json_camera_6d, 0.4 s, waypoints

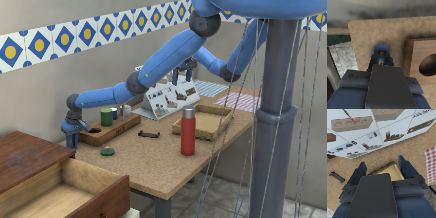R 98 -154 2311, -12 87 47, 73 -24 64, 94. L -418 156 1924, -18 84 52, 72 -25 64, 18. Base. Camera 866, 0 -93 -36
{"right": {"position": [0.098, -0.154, 2.311], "rotation": [-0.672, -0.420, 0.610, 0.731, -0.243, 0.638], "gripper": 0.094}, "left": {"position": [-0.418, 0.156, 1.924], "rotation": [-0.668, -0.490, 0.560, 0.723, -0.249, 0.645], "gripper": 0.018}, "base": [0.000, 0.000, 0.000]}

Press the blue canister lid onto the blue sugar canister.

{"right": {"position": [0.098, -0.154, 2.311], "rotation": [-0.672, -0.420, 0.610, 0.731, -0.243, 0.638], "gripper": 0.094}, "left": {"position": [-0.412, 0.106, 1.910], "rotation": [-0.620, -0.517, 0.590, 0.765, -0.234, 0.600], "gripper": 0.000}, "base": [0.000, 0.000, 0.000]}
